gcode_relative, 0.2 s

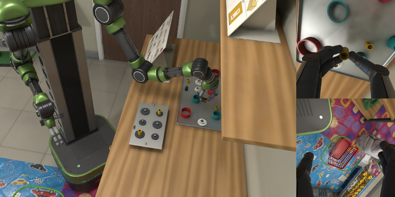R 174 -219 687, 34 0 -94, 94 0 34, 126, tips 0 -75 146, 12 74 147, -12 74 147. L 567 525 916, 1 0 -100, 49 87 1, 9, tips 0 13 145, 12 -14 147, -12 -12 146. Base. Camera 1244 -374 2012, -56 42 -72, 57 82 3

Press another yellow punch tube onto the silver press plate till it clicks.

T2 G91 G1 X-5.8 Y-47.5 Z6.5 A0.0 B0.4 C-4.4 S0.0
